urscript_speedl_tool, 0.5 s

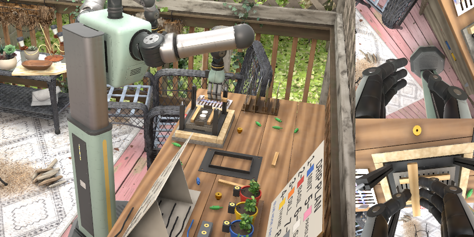R 199 946 1996, 1 100 0, -31 1 -95, 11, tips 0 -14 143, 23 14 146, 0 14 146, -23 14 146. L -122 860 2281, 0 100 0, 58 0 -82, 28, tips 0 24 145, 23 -22 147, 0 -22 147, -23 -22 147. Base. Camera 1113, 1 47 88, 100 -2 0

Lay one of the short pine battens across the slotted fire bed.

speedl(in_tool([-0.093, -0.045, 0.067, 0.02, 0.01, -0.02]), a=5) # right
rq_move(255) # right
set_thumb([0.000, -0.002, 0.002]) # right
set_index([0.000, 0.002, 0.001]) # right
set_middle([0.000, 0.000, 0.000]) # right
set_ring([0.000, 0.000, 0.000]) # right
speedl(in_tool([0.000, -0.002, 0.000, 0.00, 0.00, 0.00]), a=5) # left
rq_move(198) # left
set_thumb([0.000, 0.000, 0.000]) # left
set_index([0.000, 0.000, 0.000]) # left
set_middle([0.000, 0.000, 0.000]) # left
set_ring([0.000, 0.000, 0.000]) # left
set_base([0.000, 0.000, 0.000])
